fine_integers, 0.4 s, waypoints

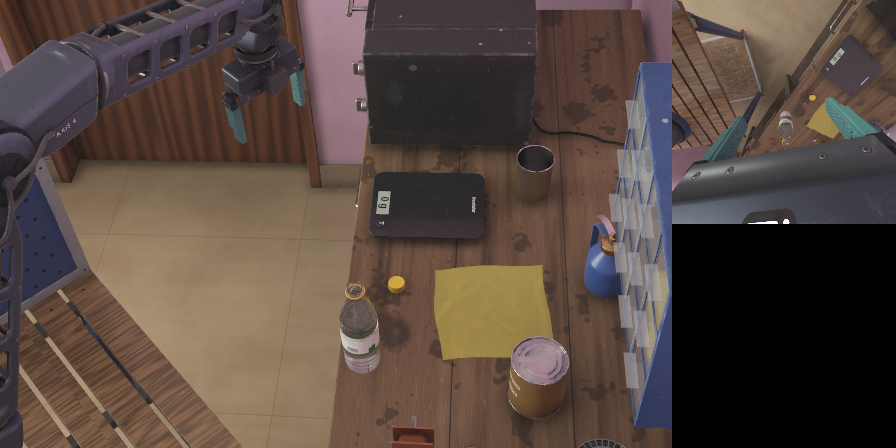R -29 581 401, 2 0 -100, -3 100 0, 110. Camera 1025 -17 1513, -55 36 -76, 63 77 -8
-2887,58088,40098,-528,31220,-40,11000

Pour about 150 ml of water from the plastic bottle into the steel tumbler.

-72,57032,35785,-4699,29288,-955,11000
